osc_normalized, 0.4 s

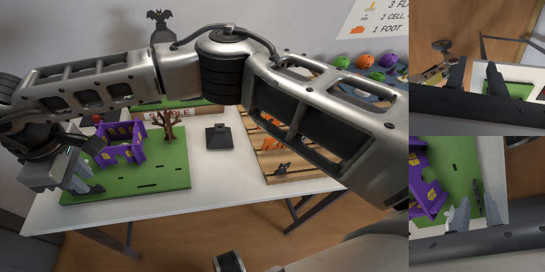R 358 166 76, 0 0 -100, -99 15 0, 24. L 331 401 167, 0 0 -100, 97 -26 0, 34. Base. Head -17 50. Camera 113 -22 437, 61 -19 -77, -29 -96 0

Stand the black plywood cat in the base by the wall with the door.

[-0.093, -0.514, 0.131, 0.000, 0.000, 0.000, 0.57, 0.000, 0.000, 0.000, 0.000, 0.000, 0.000, 0.38, 0.000, 0.000, 0.000, 0.000, 0.000]
